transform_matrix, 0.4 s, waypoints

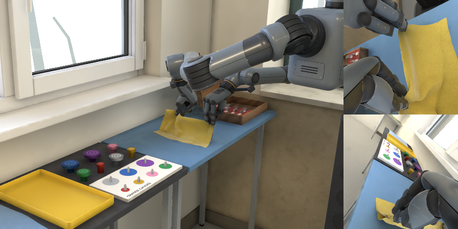R 416 135 81, 4 20 -98, 16 97 21, 0, tips 15 38 124, 23 46 123, 6 48 125, -14 43 56. L 565 150 81, 45 5 -89, 61 71 35, 0, tips 14 -37 124, 23 -47 124, 6 -46 124, -14 -43 56. Base. Camera -543 1459 618, 63 -71 -30, -74 -67 3
right matrix: -0.986 0.160 0.036 0.416 0.164 0.965 0.202 0.135 -0.002 0.206 -0.979 0.081; gripper: 0.000; thumb: 0.015 0.038 0.124; index: 0.023 0.046 0.123; middle: 0.006 0.048 0.125; ring: -0.014 0.043 0.056
left matrix: -0.652 0.610 0.450 0.565 0.700 0.713 0.048 0.150 -0.292 0.346 -0.892 0.081; gripper: 0.000; thumb: 0.014 -0.037 0.124; index: 0.023 -0.047 0.124; middle: 0.006 -0.046 0.124; ring: -0.014 -0.043 0.056
base: 0.000 0.000 0.000

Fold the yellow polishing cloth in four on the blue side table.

right matrix: -0.986 0.163 -0.031 0.416 0.146 0.940 0.307 0.089 0.079 0.298 -0.951 0.043; thumb: 0.023 0.079 0.101; index: 0.022 0.027 0.114; middle: 0.006 0.029 0.112; ring: -0.013 0.042 0.057
left matrix: -0.615 0.649 0.449 0.564 0.734 0.679 0.024 0.107 -0.289 0.344 -0.893 0.047; thumb: 0.023 -0.080 0.100; index: 0.022 -0.026 0.113; middle: 0.006 -0.028 0.112; ring: -0.013 -0.043 0.056
